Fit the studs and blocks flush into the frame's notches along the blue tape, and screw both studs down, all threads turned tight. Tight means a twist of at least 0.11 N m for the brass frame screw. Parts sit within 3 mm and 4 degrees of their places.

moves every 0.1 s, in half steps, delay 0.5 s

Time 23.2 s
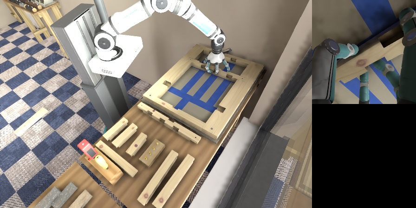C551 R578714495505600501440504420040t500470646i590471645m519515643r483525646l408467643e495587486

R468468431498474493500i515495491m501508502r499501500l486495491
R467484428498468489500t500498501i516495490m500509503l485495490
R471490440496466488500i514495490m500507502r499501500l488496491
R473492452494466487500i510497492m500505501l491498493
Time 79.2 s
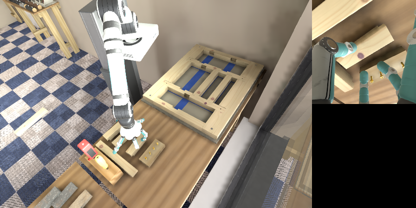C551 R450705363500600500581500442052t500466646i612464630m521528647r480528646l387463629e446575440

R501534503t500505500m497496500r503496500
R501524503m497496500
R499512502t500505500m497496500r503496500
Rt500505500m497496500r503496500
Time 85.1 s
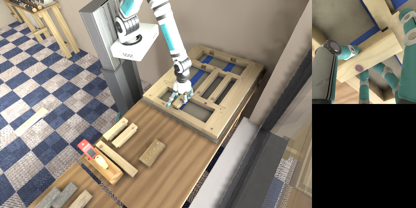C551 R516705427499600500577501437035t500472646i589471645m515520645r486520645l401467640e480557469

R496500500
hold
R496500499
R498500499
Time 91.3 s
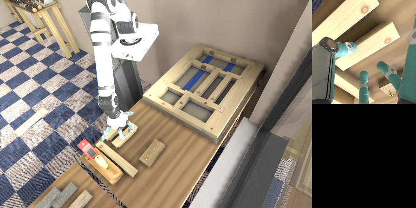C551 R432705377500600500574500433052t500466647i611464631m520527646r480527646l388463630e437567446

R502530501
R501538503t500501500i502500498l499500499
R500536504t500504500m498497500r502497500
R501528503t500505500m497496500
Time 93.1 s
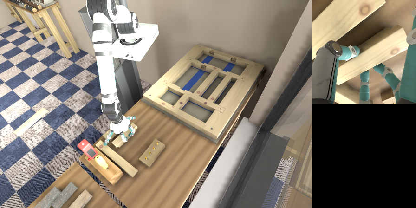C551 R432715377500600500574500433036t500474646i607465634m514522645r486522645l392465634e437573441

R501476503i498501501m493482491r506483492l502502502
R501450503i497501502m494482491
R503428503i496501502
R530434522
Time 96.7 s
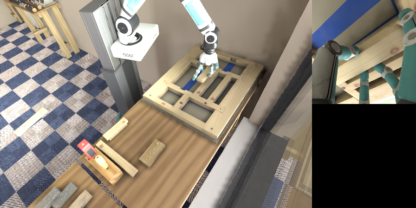C551 R561695470500600500577500436036t500473646i589471645m514521645r485521645l401468640e496557494

R586502562
R577506556
R567510549
R542516531
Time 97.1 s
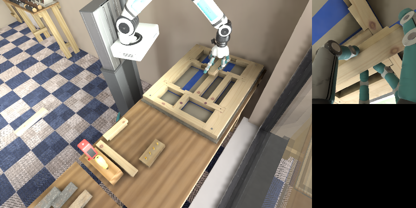C551 R581695484500600500577500437036t500473646i589471645m515521645r485521645l401468640e506564500

R517518513
R501512503t500524487r499482493
hold
hold
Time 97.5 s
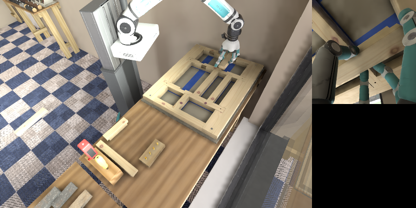C551 R599696498500600500578500437036t500473646i589471645m515521645r485521645l401468640e516575506

hold
hold
Rm501481493r498482493
R498496495
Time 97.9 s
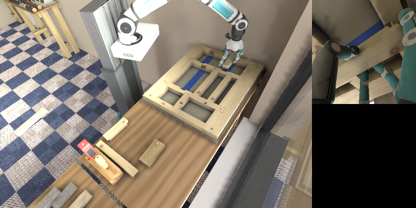C551 R605700502500600500578500437036t500473646i589471645m515521645r485521645l401468640e520581508

hold
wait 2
R497500501
R499504502502500501500
R500506500
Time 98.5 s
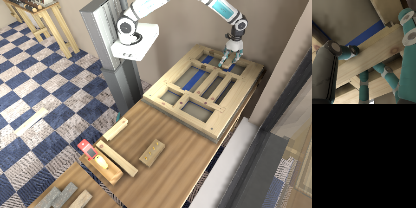C551 R605700502500600500578500437036t500473646i589471645m515521646r485521645l401468640e520581508

R499506497502500501500
R498506499m502481492r497482493
R498506499
R498508499
R496512499
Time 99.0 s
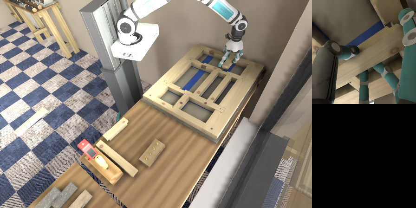C551 R606701502500600501578500437036t500473646i589471645m515521646r485521645l401468640e520581507

R496516499
R498518499t500525486m504481493
R500516500
R501512503
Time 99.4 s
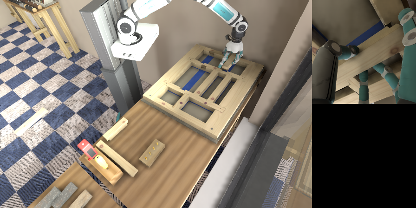C551 R606702502500600501578501437036t500473646i589471645m515521645r485521645l401468640e521583507

R501514503
R499504502
R495496502r499485494
R493496502
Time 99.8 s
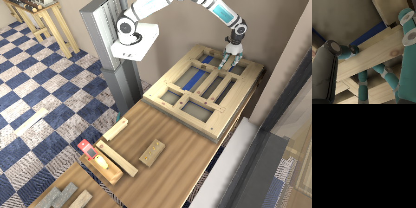C551 R606706502500600501578501437036t500472647i589471645m514519644r483519645l401468640e522585507

R494498500
R497498497
R499498497
R501498498
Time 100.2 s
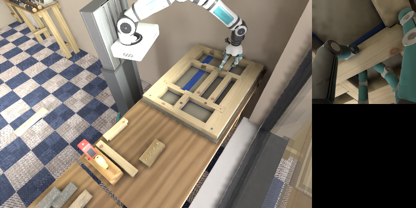C551 R606708502499600501578501437036t500472647i589471645m515520645r483519645l401468640e523586507

hold
R500498500
hold
R497500501
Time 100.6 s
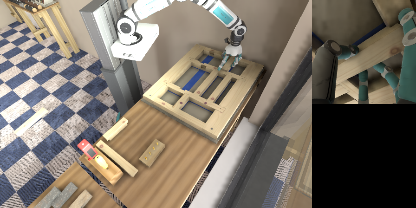C551 R606708502500600501578501437036t500472647i589471645m516520645r484520645l401468640e523586507

hold
hold
hold
R498490499
R498482499
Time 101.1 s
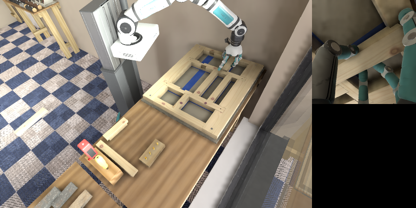C551 R606708502500600501578501437036t500472647i589471645m516519645r484519645l401468640e523587507

R498476499
R496476499t500527485m503482494r498485495
hold
R496494499
hold
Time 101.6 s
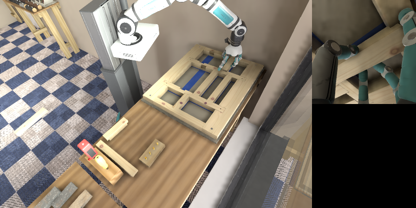C551 R606708502500600501578501437036t500472647i589471645m516520645r484520645l401468640e523586507

hold
R498496499499500504500
R500498500497502507500
R500506500
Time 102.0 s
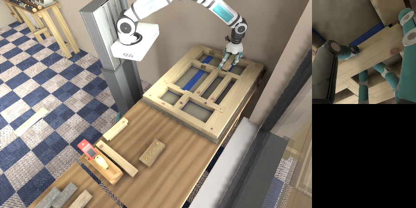C551 R606704502500600501578501437036t500472647i589471645m516520646r484520645l401468640e522584507

R498514499499500502500
R499512497
R499508497
R498502499
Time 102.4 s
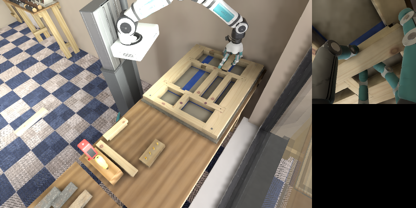C551 R606704502499600501578502437036t500472647i589471645m516520646r484520645l401468640e522584507

R497498501
hold
R494498500
R494498498
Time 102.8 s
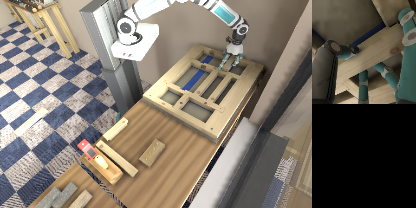C551 R606707502496600500578503437036t500472647i589471645m516520646r484520645l401468640e523588507

R497498497
R500498496
hold
R500498500
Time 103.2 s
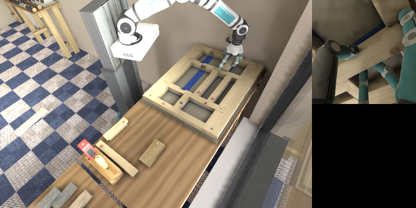C551 R606707502496600500577503437036t500472647i589471645m516520646r484520645l401468640e524588508

R499498502
hold
R497498501
R496498500
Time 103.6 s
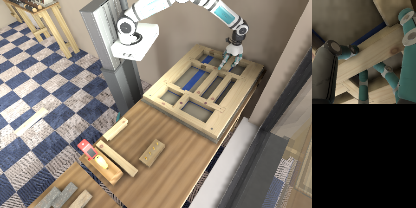C551 R606708502496600500577503437036t500472647i589471645m516520646r484520645l401468640e524588507

hold
R497498497
R498500495
R499500497
R500498500
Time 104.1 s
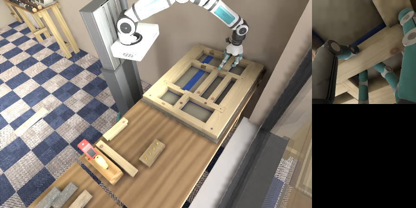C551 R606708502496600500577503437036t500472647i589471645m516520646r484520645l401468640e524588507

hold
R498498499
hold
Rt500527484r498486495
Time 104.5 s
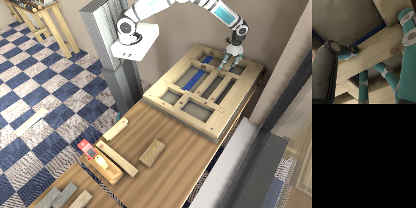C551 R606708502496600500577503437036t500472647i589471645m516520646r484520645l401468640e524588507

hold
R498498499
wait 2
R498500499t500522488m503487495r495488497
R498504499t500518491m503490497r496492498
